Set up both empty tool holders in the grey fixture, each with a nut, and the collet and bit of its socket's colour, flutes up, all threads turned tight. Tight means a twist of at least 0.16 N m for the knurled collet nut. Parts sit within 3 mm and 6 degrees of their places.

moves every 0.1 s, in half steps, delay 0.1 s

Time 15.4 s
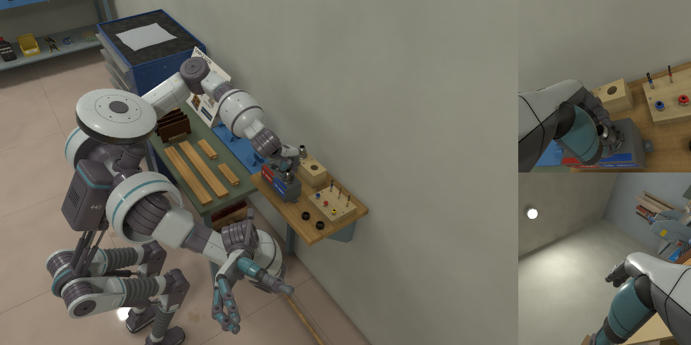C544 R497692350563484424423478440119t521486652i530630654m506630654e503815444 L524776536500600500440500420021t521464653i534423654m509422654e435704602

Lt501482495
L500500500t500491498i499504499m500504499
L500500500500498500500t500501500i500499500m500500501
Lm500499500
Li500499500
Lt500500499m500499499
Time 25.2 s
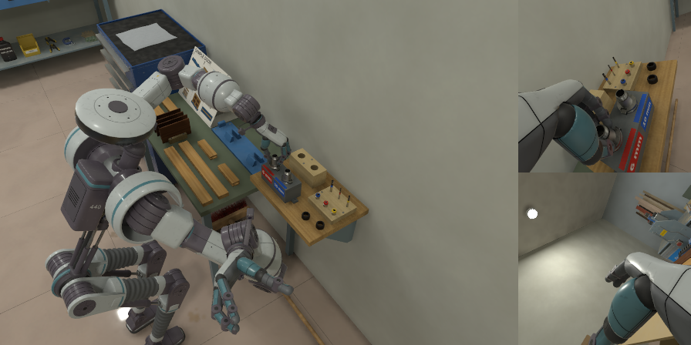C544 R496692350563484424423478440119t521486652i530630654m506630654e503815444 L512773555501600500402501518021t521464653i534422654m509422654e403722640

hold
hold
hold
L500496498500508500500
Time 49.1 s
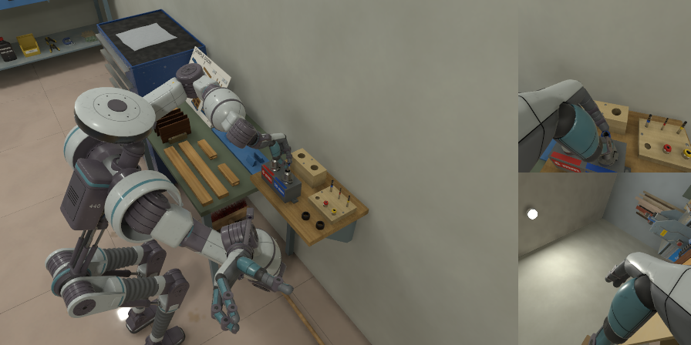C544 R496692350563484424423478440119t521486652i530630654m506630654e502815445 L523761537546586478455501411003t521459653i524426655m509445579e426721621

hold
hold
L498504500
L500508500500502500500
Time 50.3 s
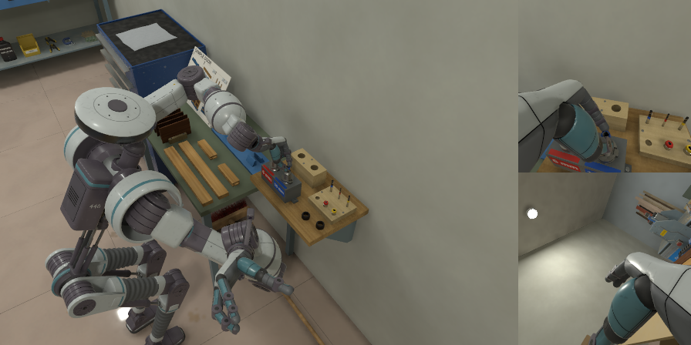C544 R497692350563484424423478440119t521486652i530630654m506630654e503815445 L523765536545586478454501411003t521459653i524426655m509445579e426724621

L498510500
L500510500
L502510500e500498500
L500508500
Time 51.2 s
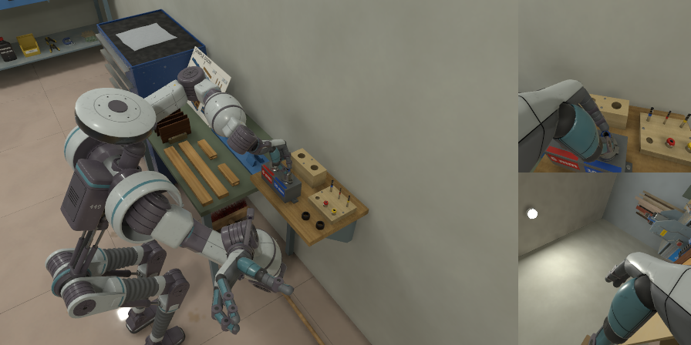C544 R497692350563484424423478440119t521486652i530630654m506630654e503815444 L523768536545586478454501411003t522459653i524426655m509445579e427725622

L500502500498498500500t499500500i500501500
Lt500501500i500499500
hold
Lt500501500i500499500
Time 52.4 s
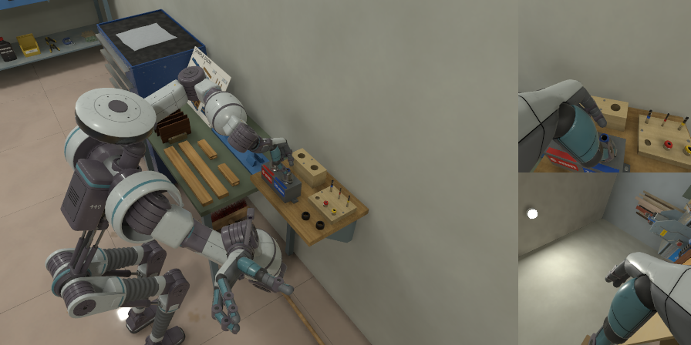C544 R497692350563484424423478440119t521486652i530630654m506630654e503815444 L524765536545586477455500411017t521468653i522415655m509447589e427725621

L569492455m500500503e545490443
L580512449500500498500e551506435
L580526449m500499502e552518433
L578534450498500496500e548522435
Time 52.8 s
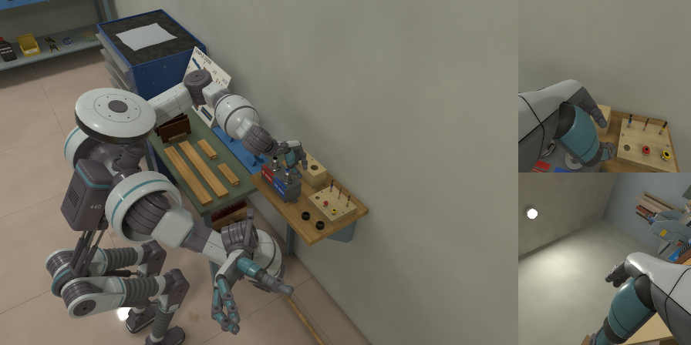C544 R497692350563485424423478440119t521486652i530630654m506630654e503815444 L539764526545586477454500411017t521468653i523416655m509447592e435723610

L574540454e541526440
L569550455498500496500e539532440
L563558459
L548562469
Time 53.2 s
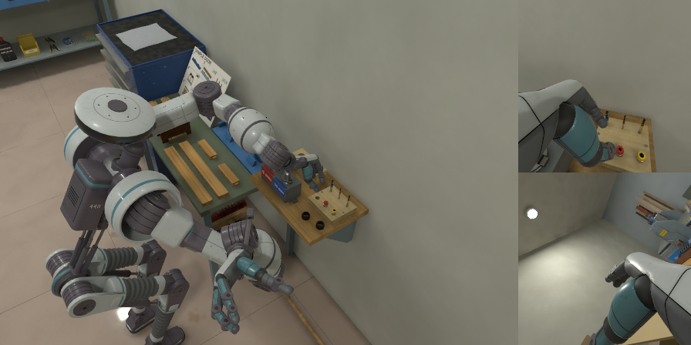C544 R496692350563484424423478440119t521486652i530630654m506630654e503815445 L553772518546586476454500411017t521468653i523416655m509446593e445728596

L530558479500500496500
L513532491
L502510498
hold
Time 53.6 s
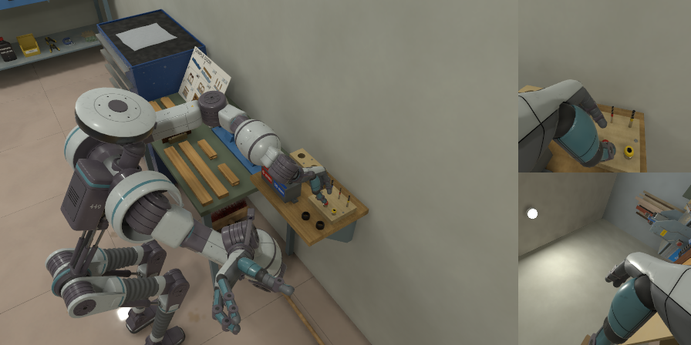C544 R497692350563484424423478440119t521486652i530630654m506630654e503815445 L561782513547585476454500411017t521468653i523416655m509446593e449735589

hold
L500512500e500498500
L500522500
L500528500
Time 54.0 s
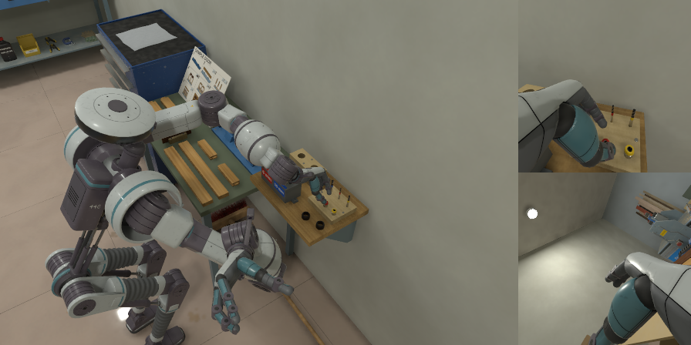C544 R497692350563484424423478440119t521486652i530630654m506630654e503815445 L560784513547585476454501411017t521468653i523416655m509446593e449735590

L500528500498500500500t500498500i500502500e502534502
L500528500t500497499i500504499e502538502
L500522502t500494499i501507499m500500497e500522502
L500512500t500498500i500503500m499500500
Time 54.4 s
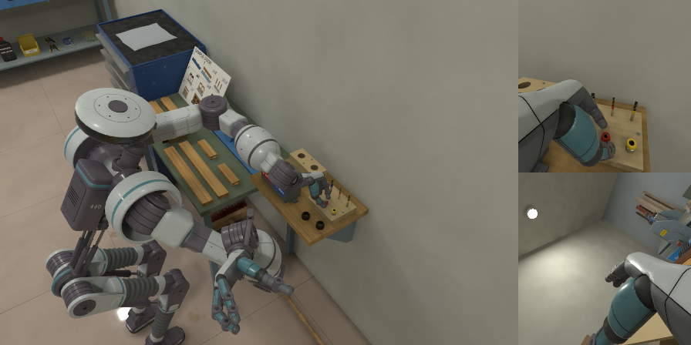C544 R497692350563484424423478440119t521486652i530630654m506630654e503815444 L560789513547585476454500411015t521466653i523417655m509446593e450741590

L500506500t500496501i501504501
L500504500t500494501i500503501m500500502
Lt500496500i501505500
Lt500495500i501506500
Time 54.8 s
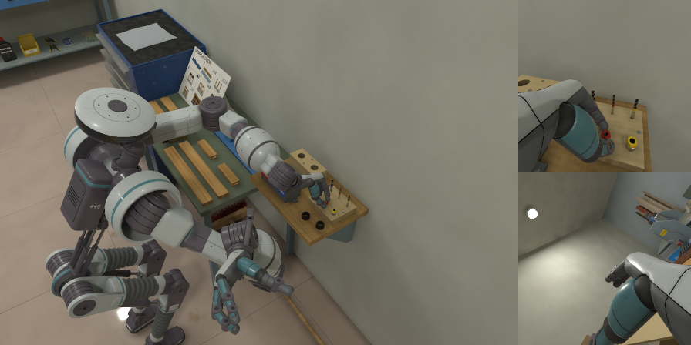C544 R497692350563484424423478440119t521486652i530630654m506630654e503815445 L560791513547585476454500411007t521462653i524422655m508446592e449742590

Lt500498499i500504499
Lt500494498i500506498m500500498
Lt501491497i501509497m500501496
L500498500t501490497
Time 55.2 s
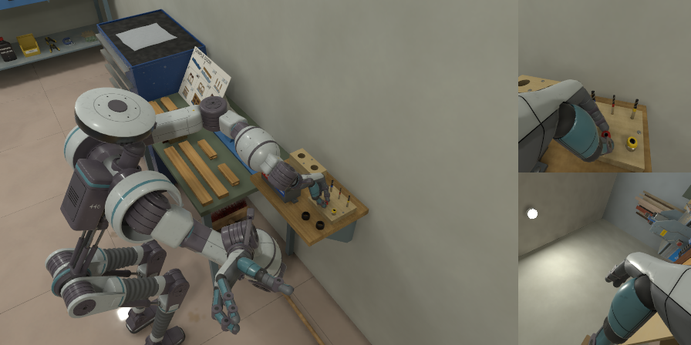C544 R497692350563484424423478440119t521486652i530630654m506630654e503815445 L560791513547585476454500411003t521459653i524426655m509446592e449742590

L500490500m500500496
L500478500m500500496
L498472502i502509497m500500496
L496470504m500500496
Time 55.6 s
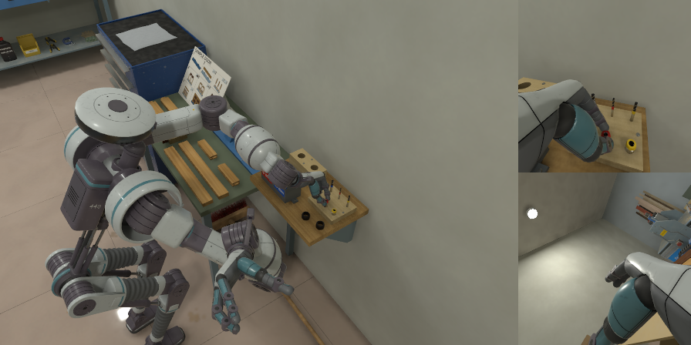C544 R497692350563484424423478440119t521486652i530630654m506630654e503815445 L560789513547585476454500411002t521458653i524426655m509446587e449741590

L489466511e492478515
L478456520m500500496e487470525
L464446532e477468542
L451440543m500500497e470464551
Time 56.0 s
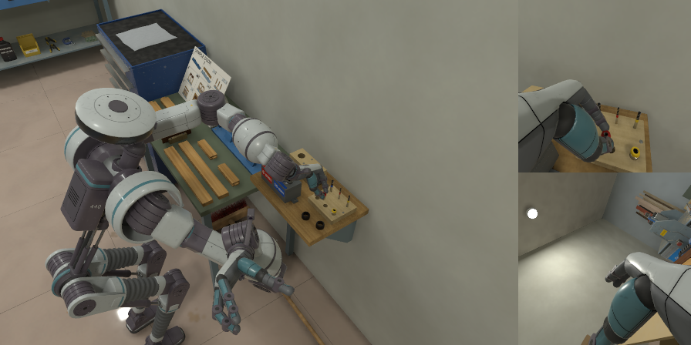C544 R497692350563484424423478440119t521486652i530630654m506630654e503815444 L557780516548584476454500411002t521458653i525426655m509446582e448737593

L442442552m500499498e463468560
L440442554e459470562
L437448555e455474563
L435450557m500499499e451474563
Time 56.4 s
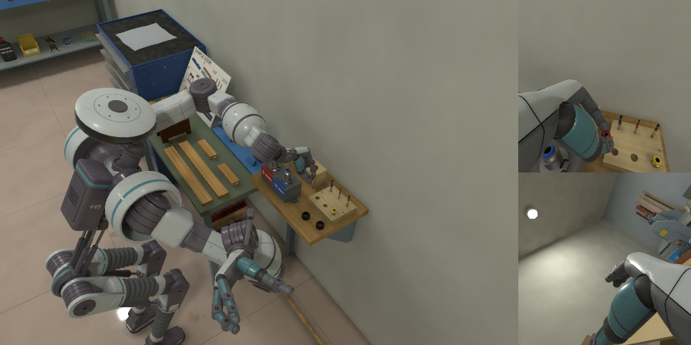C544 R497692350563484424423478440119t521486652i530630654m506630654e503815444 L544767527548584476454500411002t521458653i525426655m509445580e440730606

L433456559e447474562
L433458561e443480564
L431464563e439484564
L428472564e435488563
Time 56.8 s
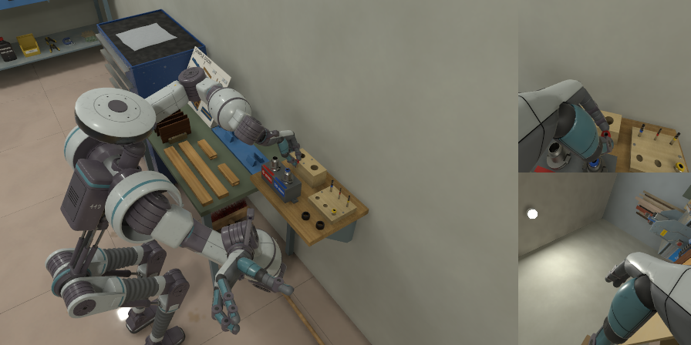C544 R497692350563484424423478440119t521486652i530630654m506630654e503815445 L529758539548584476454501411003t521458653i525426655m509444579e428725620

L428484564e431492563
L429500562e429504562
L444524548e447520546
L464544532e466530530
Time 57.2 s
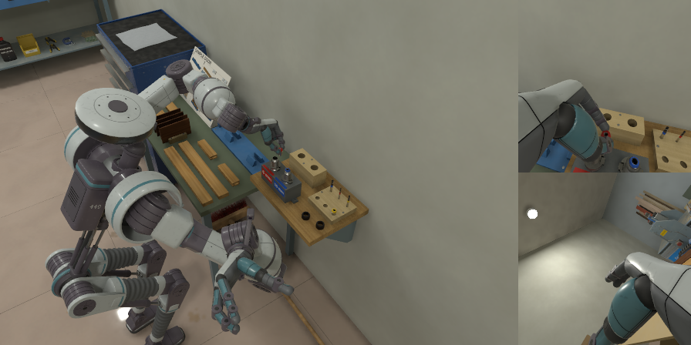C544 R497692350563484424423478440119t521486652i530630654m506630654e503815444 L514755553548584476454501411003t521458653i525426655m509444579e413724634

L484538516e484522514
Le496506504
Lt502491498
L500500498
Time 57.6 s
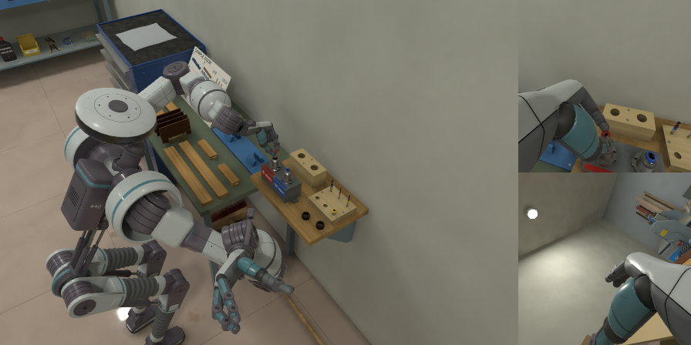C544 R497692350563484424423478440119t521486652i530630654m506630654e503815444 L511761556548584476454500411003t521458653i525426655m509444579e408728638

hold
L500504500
L500508498
L500510498
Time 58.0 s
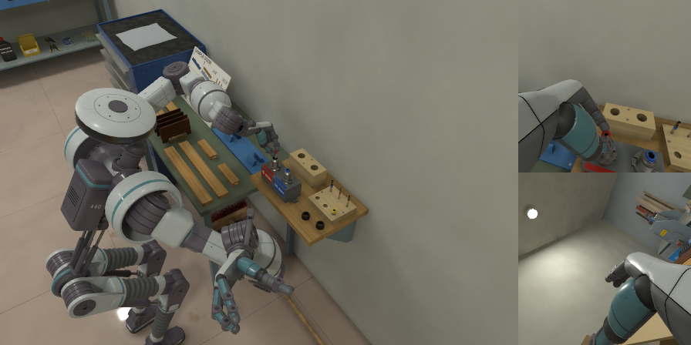C544 R497692350563484424423478440119t521486652i530630654m506630654e503815444 L511761555548585476454500411003t522458653i525426655m509444579e408728638

L500510498
L500510500
L500510500
L500510500
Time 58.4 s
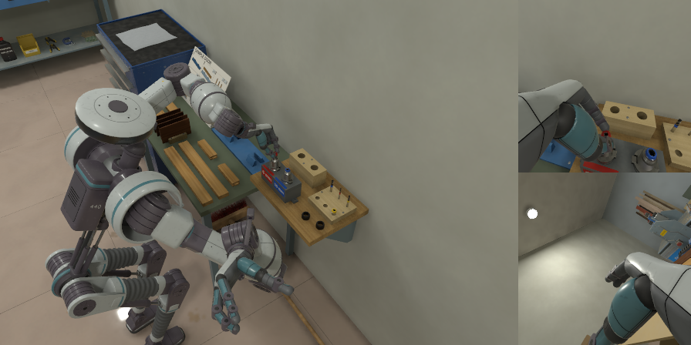C544 R497692350563484424423478440119t521486652i530630654m506630654e503815444 L511764555548585476454500411003t522458653i525426655m509444579e408730638

L500510500
L500510500
L500510500
L500510500e500496498
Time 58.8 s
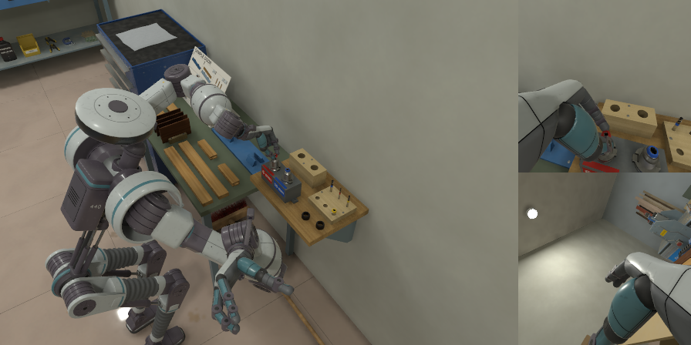C544 R497692350563484424423478440119t521486652i530630654m506630654e503815444 L511766555548585476454500411003t522458653i525426655m509444579e409731638

L500510500e500496498
L500510500
L500510500
L500506500
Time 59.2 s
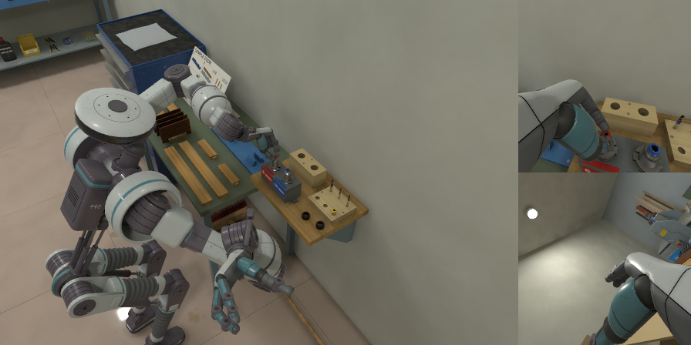C544 R497692350563484424423478440119t521486652i530630654m506630654e503815445 L511768555548585476454500411003t522458653i525426655m509444579e409731638

hold
L500500500
hold
hold
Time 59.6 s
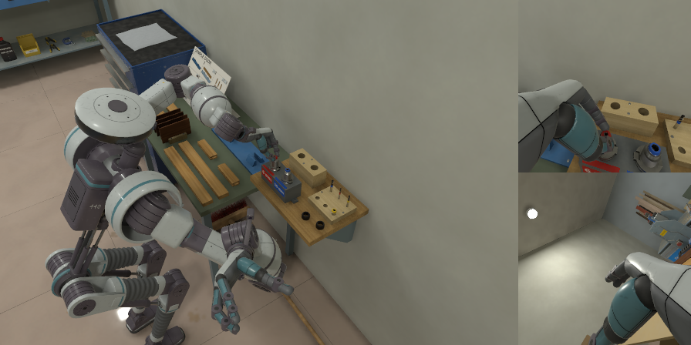C544 R497692350563484424423478440119t521486652i530630654m506630654e503815445 L511769555548585476454500411003t522458653i525426655m509444579e408732638

hold
hold
hold
L500500500500498500500t502492498i500507498
Lt501497499i500503499
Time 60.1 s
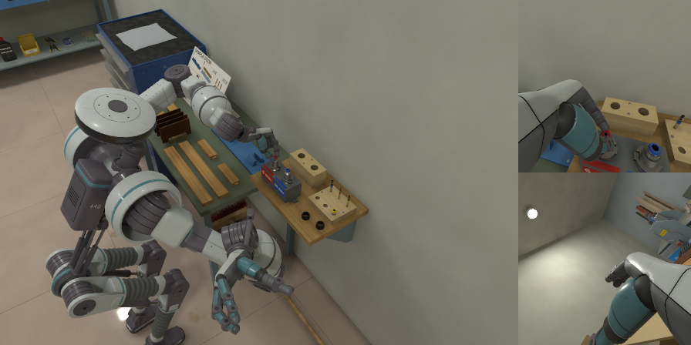C544 R497692350563484424423478440119t521486652i530630654m506630654e503815445 L511769555548585476454500411003t522458653i525426655m509444579e408732638

Lt499500500i501500500
Lt500501500i501499500
Lt500501500i500499500
Lt500501500
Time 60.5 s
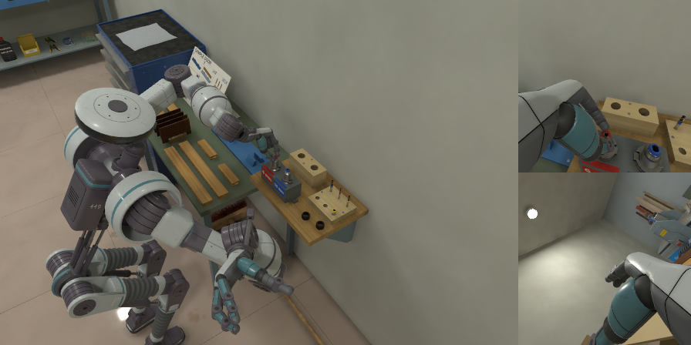C544 R497692350563484424423478440119t521486652i530630654m506630654e503815445 L511769555548585476455500411005t522459653i525425655m509444579e409732638

Lt500502500i499498500
Lt500507500i499494500m500501503
Lt499508500i498490500m500501507
L506490497502502502500t499500500i499499500m500501508
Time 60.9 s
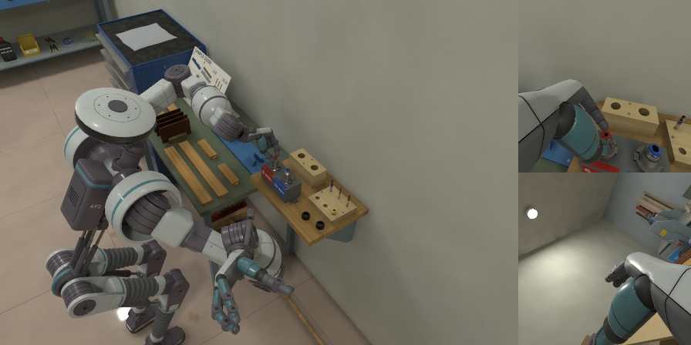C544 R497692350563484424423478440119t521486652i530630654m506630654e503815445 L511769555548585476455500411011t522464653i524421655m509445580e409732638

L517468492506506503500m500500508
L542460483509514507500m500500506
L572472472515520512500m500501504e547460455
L591488464519522514500i500501500m500500503e561466442
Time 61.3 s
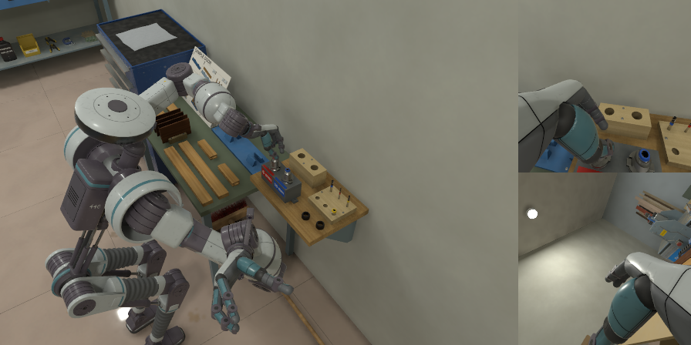C544 R496692350563484424423478440119t521486652i530630654m506630654e503815445 L517763553542588477448503414009t521462653i523421655m509446590e412728635

L599496461521524514500e563472437
L599502461521526512500e564478431
L597506461521526512500m500500501e562486428
L595510460519524512500e563488423
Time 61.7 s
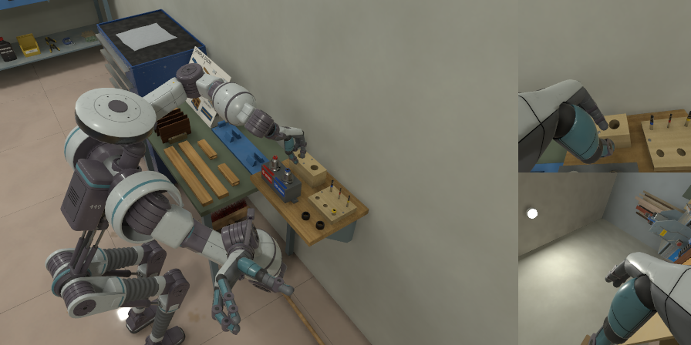C544 R497692350563484424423478440119t521486652i530630654m506630654e503815445 L538762545528595485433508426008t521462653i523421655m509446592e426722621

L595516460519524512500e559492418
L597520463521524512500e558500416
L595528462521524512500e559504408
L582538465519524510500e550512415
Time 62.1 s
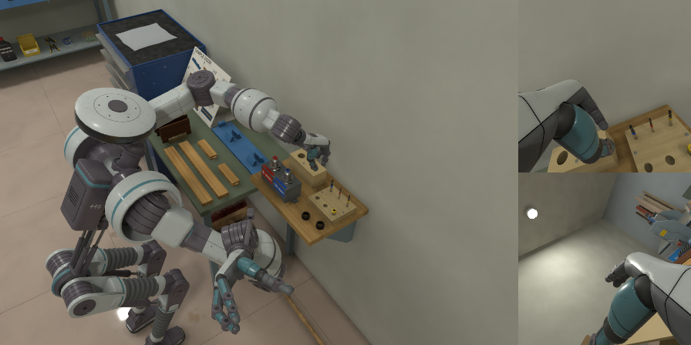C544 R497692350563484424423478440119t521486652i530630654m506630654e503815445 L558766537514599495420508441008t521462653i523422655m509446593e440720603

L563546473517522510500
L540540484511516505500
L517522494
hold
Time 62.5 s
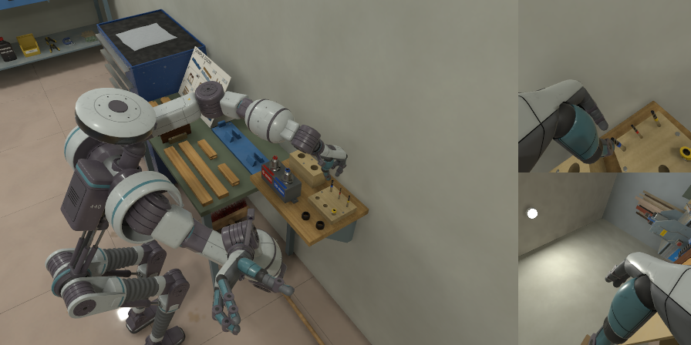C544 R497692349563485424423478440119t521486652i530630654m506630654e503815445 L569774532506600503412507453008t521462653i523422655m509446593e449723587

L500500502500500498500
L500500500
L500508498
L500518500
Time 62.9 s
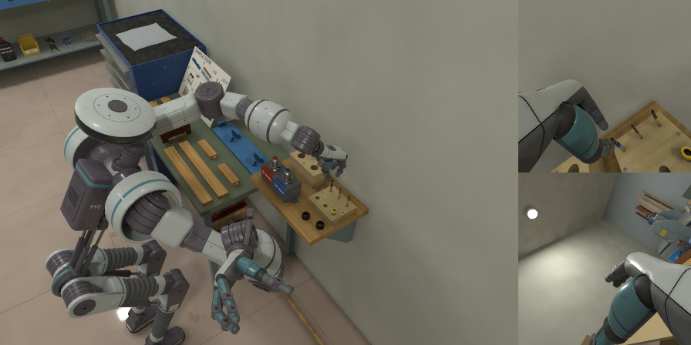C544 R497692350563484424423478440119t521486652i530630654m506630654e503815445 L569775532507600504412508454008t521462653i523422655m509446593e449724587

L500526502
L500530502
L500530500
L500530498
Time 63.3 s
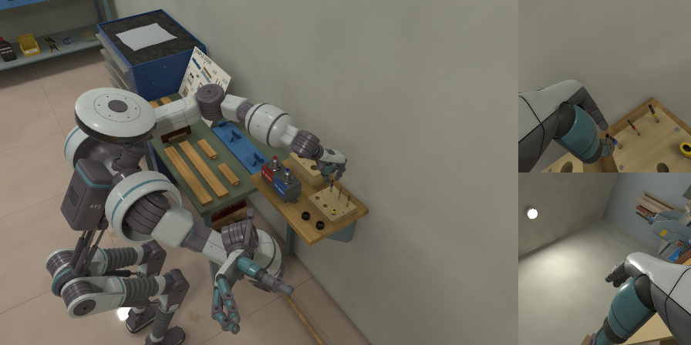C544 R497692350563484424423478440119t521486652i530630654m506630654e503815445 L569781532507600504412508454008t521462653i523422655m509446593e449727588

L500526498
L500522500
L500516502t500496500i501504500
L500510502t500495500i501505500
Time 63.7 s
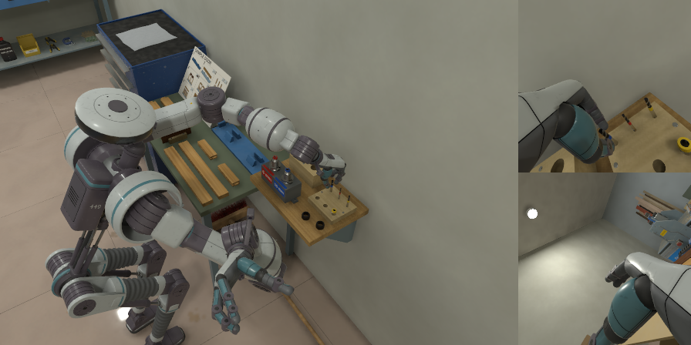C544 R497692350563484424423478440119t521486652i530630654m506630654e503815445 L570785532507600504412508453008t521462653i523422655m509446593e449730588

L500506500t500495500i501506500
Lt500495500i500505500
Lt500495500i500505500
Lt500495500i501506500
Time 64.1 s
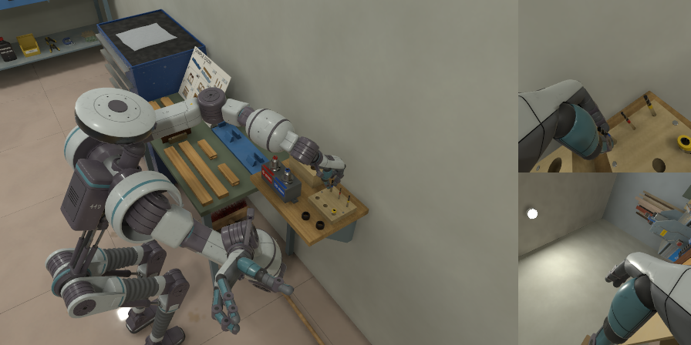C544 R497692350563484424423478440119t521486652i530630654m506630654e503815445 L570787532507600504412508453000t522457653i524428655m509446593e449731588

Lt500498499i501503499
Lt500495498i501506498m500500498
Lt501491496i501509496m500501496
L500494500t501490497
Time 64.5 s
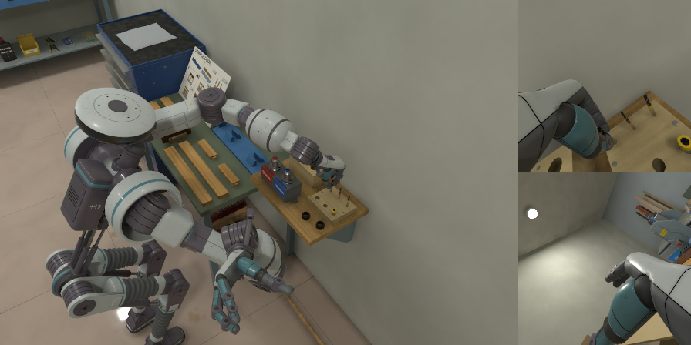C544 R497692350563484424423478440119t521486652i530630654m506630654e503815445 L569787532507600504412508453000t521456653i525430655m509446592e449731588

L500484500t501490497i501510497m500500496
L500476500m500500496
L500476500m500500496
L498476500m500500496
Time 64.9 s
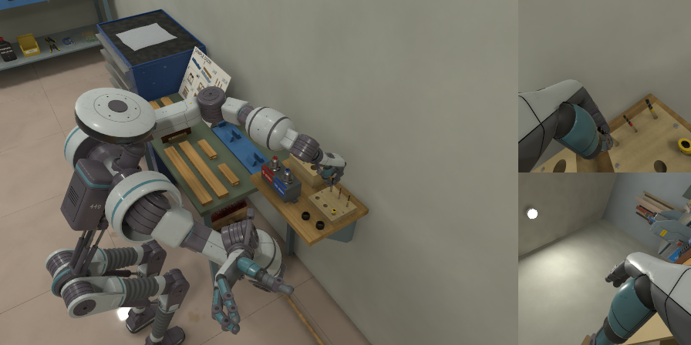C544 R497692350563484424423478440119t521486652i530630654m506630654e503815445 L569783532507600504412508454000t521455653i524430655m509447586e449730588

L498474500
L492470501500502500500m500500496
L480464502
L463456504500504500500
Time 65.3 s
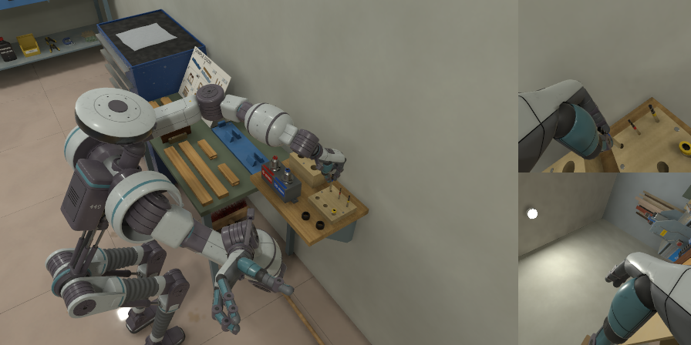C544 R497692350563484424423478440119t521486652i530630654m506630654e503815445 L569778532508600504412508454000t521455653i524430655m509446583e449727589

L447446506500506500500m500499498
L433438507500508502500e466460553
L425436508500510502500e460456554
L421438507500510502500m500498499e456458555
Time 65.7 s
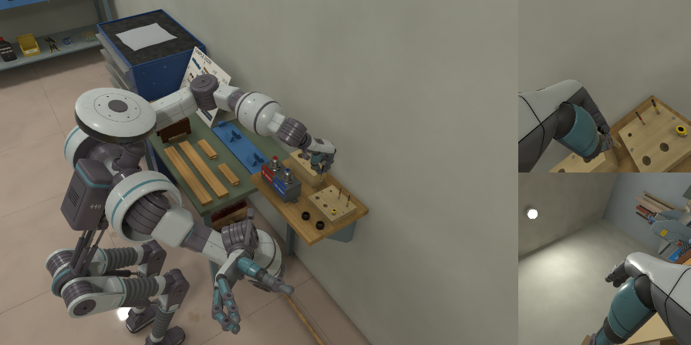C544 R497692350563484424423478440119t521486652i530630654m506630654e503815445 L556766533508600504409509459000t521455653i524430655m509446580e443721598

L417442509500508502500
L413446508500508502500
L411452508500508502500
L415470509500508502500
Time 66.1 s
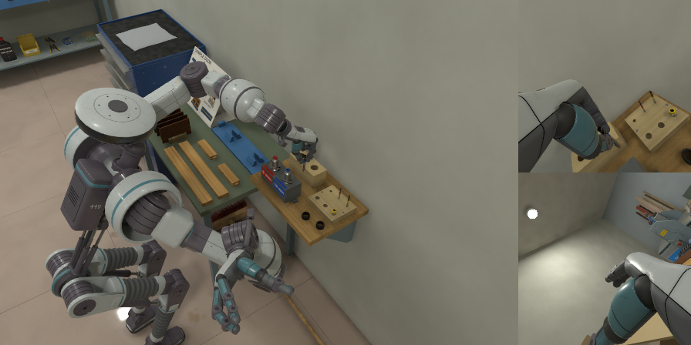C544 R497692350563484424423478440119t521486652i530630654m506630654e503815445 L537753535509600503407510465000t521455653i524430655m509444579e433713610

L427496508500508504500e461490542
L451510505500506504500
L480508502
hold
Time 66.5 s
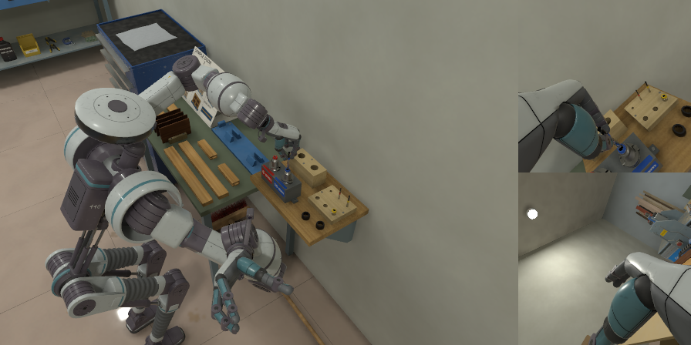C544 R496692350563484424423478440119t521486652i530630654m506630654e503815444 L524752536509600503405509470000t521455653i524430655m509444579e425711619

hold
hold
L500502500
L500504500
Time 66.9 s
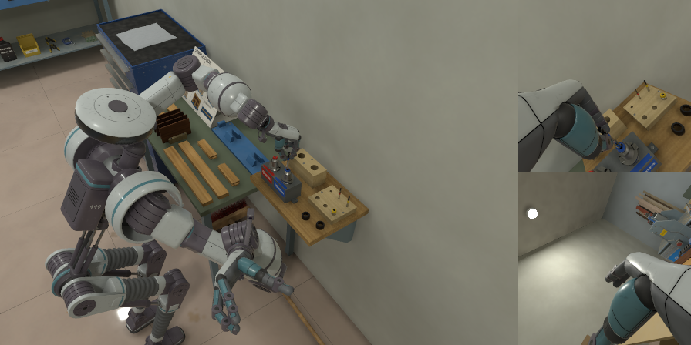C544 R497692350563484424423478440119t521486652i530630654m506630654e503815444 L524752536508600503405508469000t521455653i524430655m509444579e425711619

L500506498
hold
L500502500
L500502500
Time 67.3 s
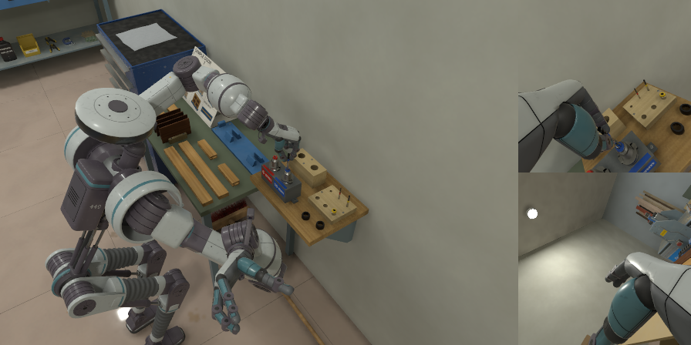C544 R497692350563484424423478440119t521486652i530630654m506630654e503815444 L524753536508600503405508469000t521455653i524430655m509444579e425712619

L500504500
L500504500
L500504500
L500506500
